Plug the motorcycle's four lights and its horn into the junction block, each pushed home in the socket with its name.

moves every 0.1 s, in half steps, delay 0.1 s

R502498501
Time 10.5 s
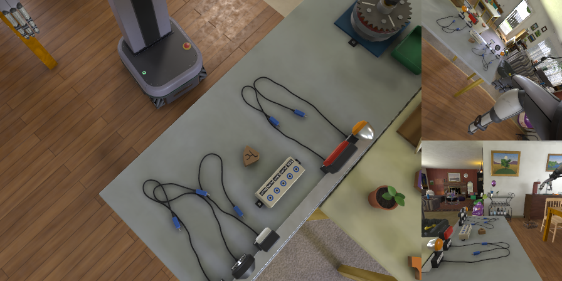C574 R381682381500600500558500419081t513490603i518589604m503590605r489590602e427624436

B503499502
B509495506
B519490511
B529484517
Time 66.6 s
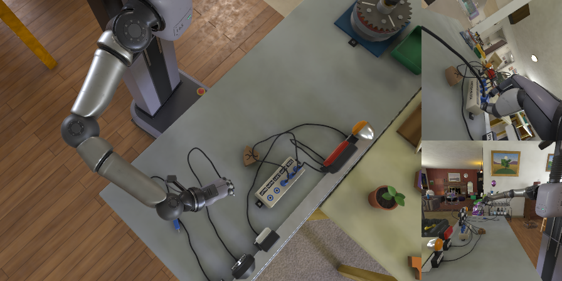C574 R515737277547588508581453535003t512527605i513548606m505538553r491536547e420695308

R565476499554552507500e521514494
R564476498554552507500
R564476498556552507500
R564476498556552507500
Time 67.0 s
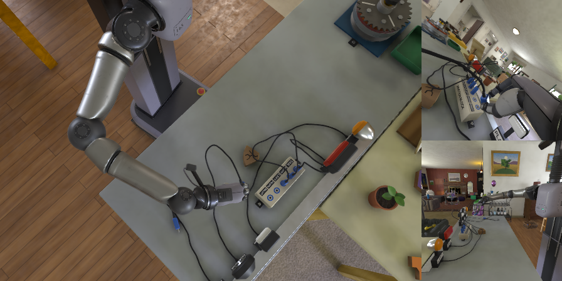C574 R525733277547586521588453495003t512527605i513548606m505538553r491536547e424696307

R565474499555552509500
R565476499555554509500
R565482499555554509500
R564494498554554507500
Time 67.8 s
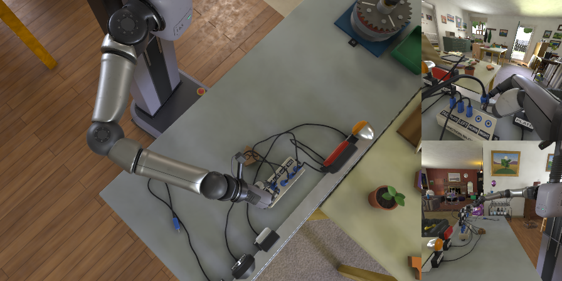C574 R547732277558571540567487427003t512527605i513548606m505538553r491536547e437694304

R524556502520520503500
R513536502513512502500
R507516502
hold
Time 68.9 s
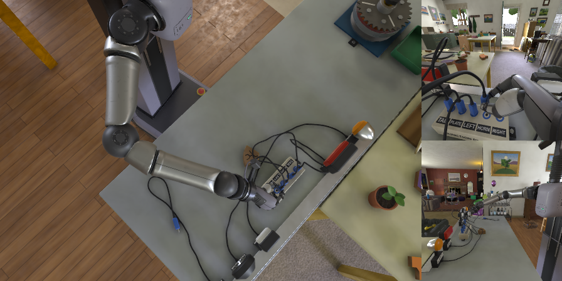C574 R552744276563566542555500416003t512527605i513548606m505538553r491536547e444697303

R499524501
R500522503
R500520503
R500518503
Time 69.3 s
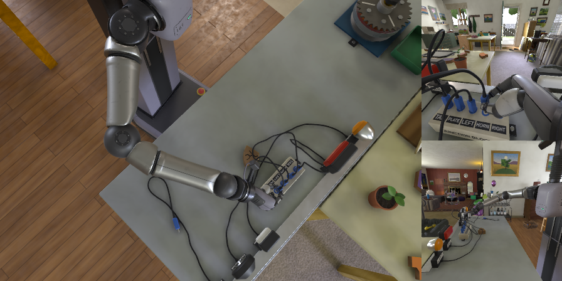C574 R552747276563566542555500416003t512527605i513548606m505538553r491536547e445698303

R500516503499500499500
R500512503
R500508503497500500500
hold
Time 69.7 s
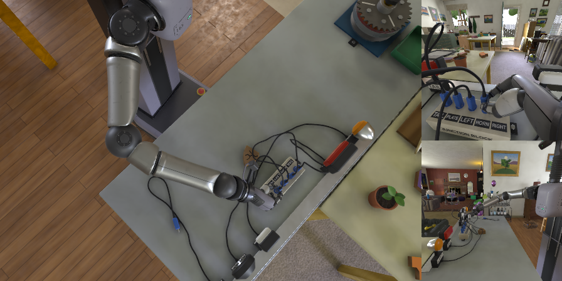C574 R552750276563565541555499416003t512527605i514548606m505538553r491536547e445700304

hold
hold
R500504503500500500500
hold
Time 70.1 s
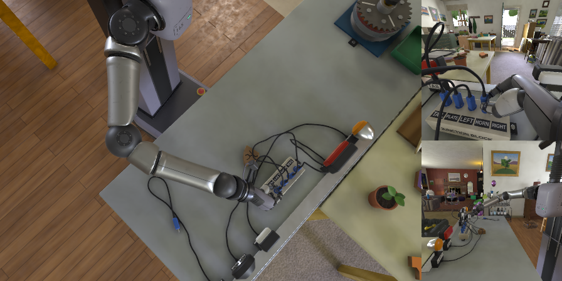C574 R552750276563566541555499416003t512527605i514548606m505538553r491536547e445700304

hold
hold
R498510504t503523491i504477489
R498516504497500500500t503526489i505474486
R498526504i505473486
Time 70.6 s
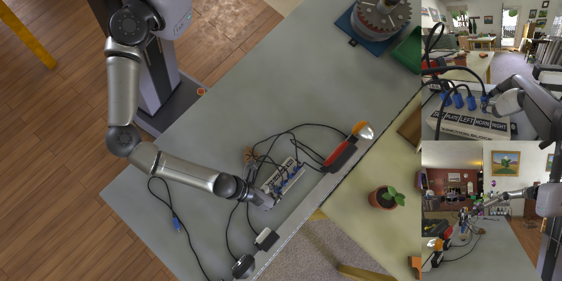C574 R552750276564565541555498416003t513527605i514548606m505538553r491536547e445700304

R498532504497500500500
R498534504t503527489
R498536504
hold
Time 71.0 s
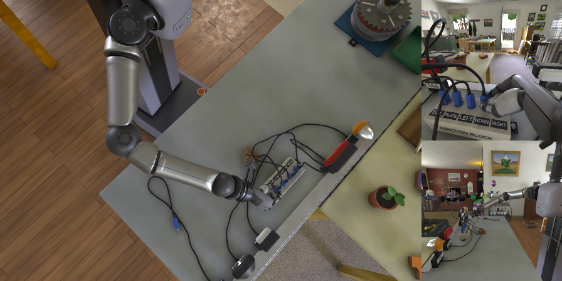C574 R552751276565565539554496416003t515527605i514547606m505538553r491536547e445701304

hold
hold
hold
hold
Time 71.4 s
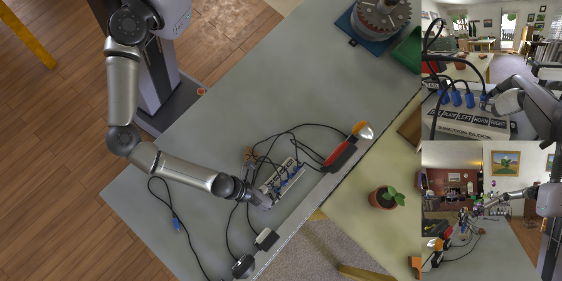C574 R552753276566565539554495416003t516527605i514547606m505538553r491536547e445702304

hold
hold
hold
R501510504
R501500501
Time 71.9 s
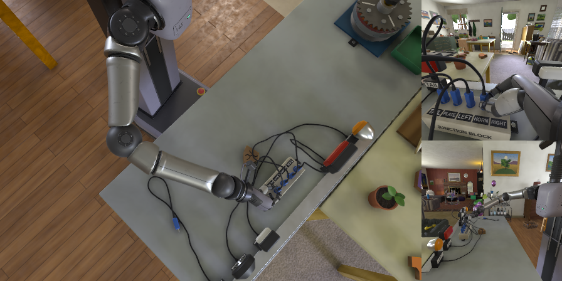C574 R552753276566565539554495416003t516527605i514547606m505538553r491536547e446702304

R501496501
R501494501500500503500
R501494501
hold
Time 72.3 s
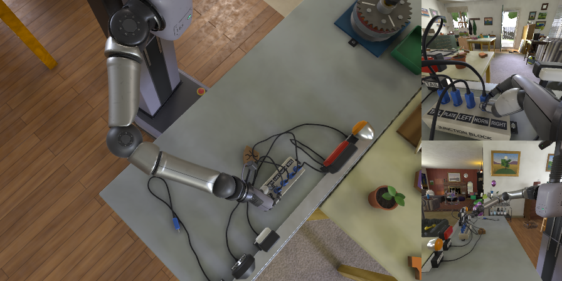C574 R552752276564566539555497416003t514527605i514547606m505538553r491536547e446701304

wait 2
Rt502521492i504480491
R499498501t500508498i501493498
Rt500499500i500501500
R497496500t500498500i500502500
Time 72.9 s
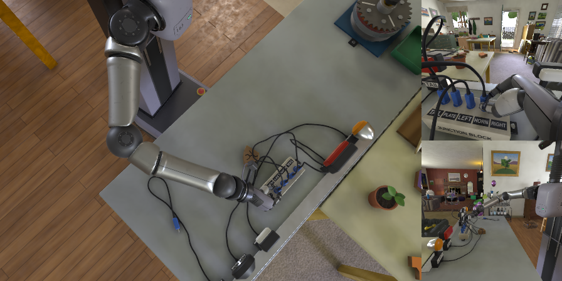C574 R552752276564566539555497416005t514525605i513547606m505538553r491536547e446700304

R489478497t500497500i500503500
R478456491496496501500t500497500i500504500
R468424486483488505500t499490499i499513499m500498503r500499504
R462404489467476509500i499513499m500499503e453470500
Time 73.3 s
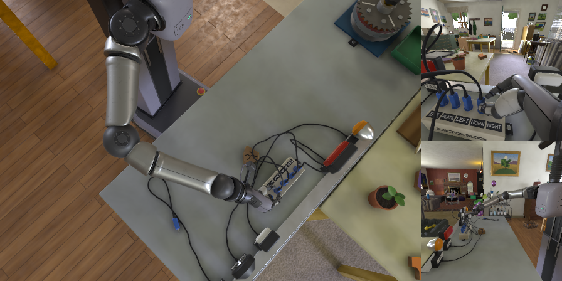C574 R550748274564567539555496417010t514522605i513551606m505538553r491536547e444699304

R458392490453468514500t499495499m500499506r500499504e452468501
R452398493443460518500i500504500m500500505r501499505
R442416491439458519500t500501500m500500505
R431440491437456518500t500501500m500500504
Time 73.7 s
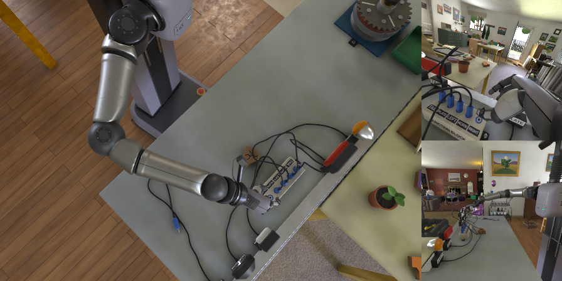C574 R543732272551580530570481431022t513515604i513563605m506536559r492534553e436694304

R416468486437456518500r500500502
R403490484437454518500
R394508481436454519500
R389518481436456519500
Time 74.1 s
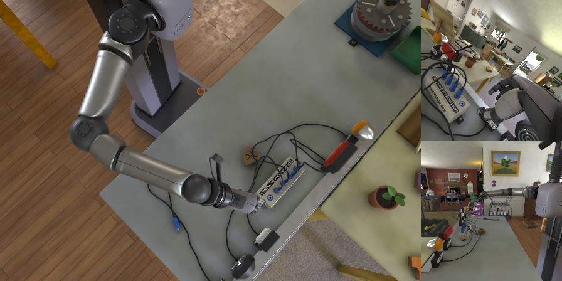C574 R528727269537592510586469460021t513516604i513563605m506536562r492534556e427690306

R386524481436456519500
R382530480436456519500
R373542476436456519500
R366554475436456519500
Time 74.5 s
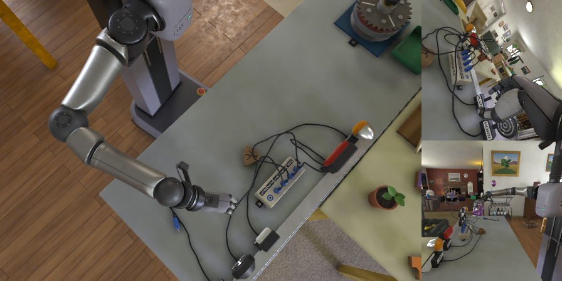C574 R509732264528594483595471495021t513516604i513563605m506536562r492534556e415688311

R361566472439458519500
R362576473443460518500
R372584475446462518500
R389590478449466515500
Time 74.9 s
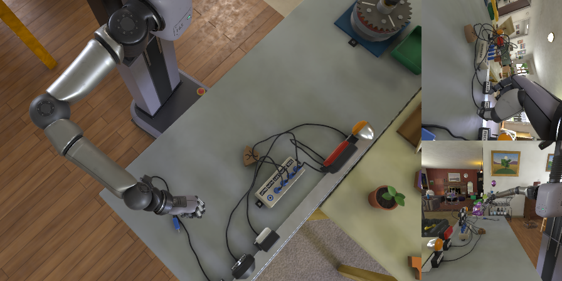C574 R486743259526587458595484525021t513516604i513563605m506536562r492534556e404686318

R424586486460472513500
R458576493470480509500
R486556500481486507500
R497536500
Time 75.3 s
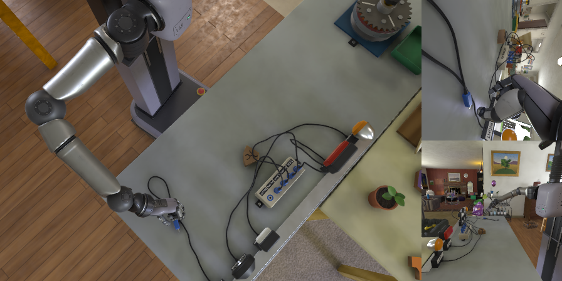C574 R473756256528578444591497541021t513516604i513563605m506536562r492534556e400688321

hold
hold
hold
hold
hold
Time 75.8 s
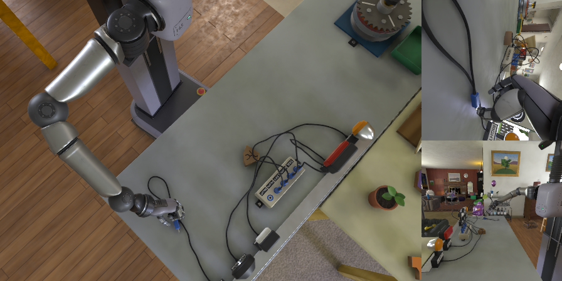C574 R473759256528577442590500543021t513516604i513563605m506536562r492534556e401689320

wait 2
R503510500499508501500t500505500i500495500
R503522497499516501500
R504530496499518501500i500495500
R502528496500516500500t500504500i500495500
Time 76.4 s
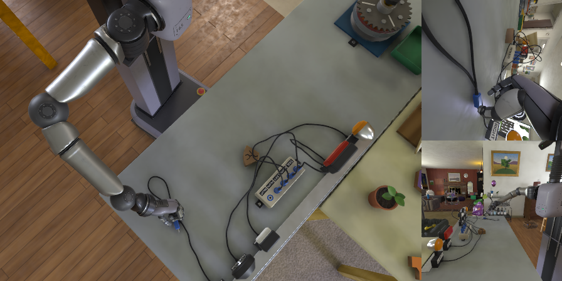C574 R473762255525577441592500539015t513520604i513559605m506536562r492534556e401689320

R501522499t500504500i500495500
R500516500500506500500i500495500
Rt499504500i500495500
Rt499504500i500495500
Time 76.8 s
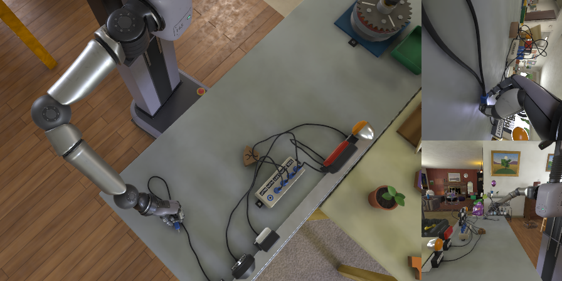C574 R473765255522577439594500533009t513523604i513554606m506536562r492534556e402690319

Rt500504500i501494500
Rt500504500i501493500
Ri501492499
Ri501494498
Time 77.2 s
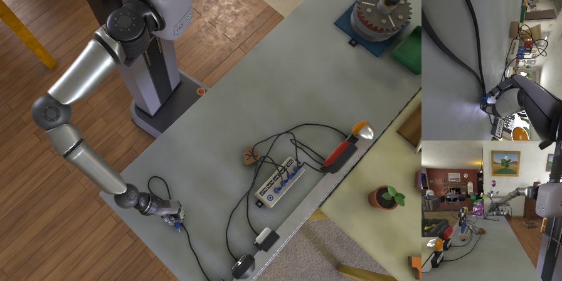C574 R474765255522576439594500533004t512526605i513551607m506536562r492534556e403690319

Rt501510497i502488496m500500499r500500499
R500502500t502515495i503483494m500500497r500500497
Rt502517494i503482493
R501498501m500500497
